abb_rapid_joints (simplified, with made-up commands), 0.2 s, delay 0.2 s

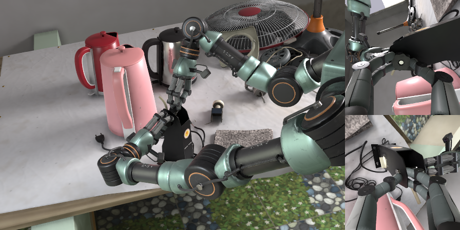R joints 42 -9 79 -156 113 108, 604 -58 205, 6 49 -87, 1 87 49, 1, tips 0 -9 142, 12 10 145, -12 9 144. L joints 47 1 28 -91 95 55, 605 12 184, -8 -100 1, 34 -3 -94, 25, tips 0 21 144, 12 -21 146, -12 -22 146. Torso joints 641. Camera -48 902 1004, 47 -66 -58, -85 -52 -9
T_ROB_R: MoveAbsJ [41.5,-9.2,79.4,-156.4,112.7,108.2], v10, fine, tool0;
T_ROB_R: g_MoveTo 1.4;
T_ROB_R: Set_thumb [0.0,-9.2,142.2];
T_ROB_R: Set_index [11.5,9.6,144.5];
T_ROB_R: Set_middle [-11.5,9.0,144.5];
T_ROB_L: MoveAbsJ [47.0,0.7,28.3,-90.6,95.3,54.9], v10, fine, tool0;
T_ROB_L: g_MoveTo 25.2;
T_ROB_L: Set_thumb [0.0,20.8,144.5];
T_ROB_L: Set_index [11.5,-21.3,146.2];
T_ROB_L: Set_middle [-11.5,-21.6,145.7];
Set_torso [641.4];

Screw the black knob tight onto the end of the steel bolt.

T_ROB_R: MoveAbsJ [41.3,-8.8,79.4,-155.4,112.2,108.4], v20, fine, tool0;
T_ROB_R: g_MoveTo 0.0;
T_ROB_R: Set_thumb [0.0,-0.9,139.7];
T_ROB_R: Set_index [11.5,-10.2,132.4];
T_ROB_R: Set_middle [-11.5,-10.7,132.3];
T_ROB_L: MoveAbsJ [45.5,0.7,31.8,-90.9,94.6,7.1], v80, fine, tool0;
T_ROB_L: g_MoveTo 10.6;
T_ROB_L: Set_thumb [0.0,-7.3,131.4];
T_ROB_L: Set_index [11.5,2.3,137.2];
T_ROB_L: Set_middle [-11.5,-0.3,138.0];
